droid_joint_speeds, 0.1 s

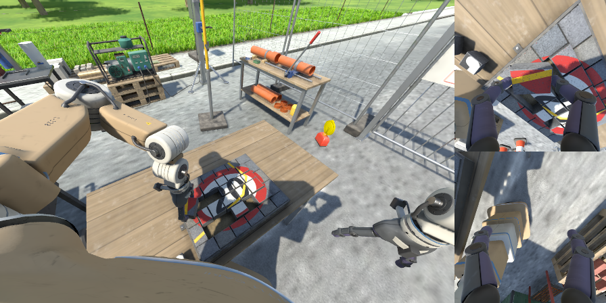R joints 106 46 -118 126 -71 0 -95, 307 -297 1006, 0 0 -100, -14 -99 0, 126, tips 0 -74 146, 0 74 147. L joints 87 37 -112 129 -72 -17 15, 262 243 935, 0 -1 -100, 97 26 0, 64, tips 0 43 146, 0 -38 147. Torso joints 617. Base. Camera 92 28 1486, 64 24 -73, 35 -94 0

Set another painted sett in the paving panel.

[0.00, 0.00, 0.00, 0.00, 0.00, 0.00, 0.00, 0.00, 0.000, 0.000, 0.000, 0.000, 0.000, 0.000, 0.05, -0.81, -0.12, -0.15, 0.09, 0.02, -1.03, 0.62, 0.000, 0.000, 0.000, 0.000, 0.000, 0.000, 0.001, 0.000, 0.000, 0.00]
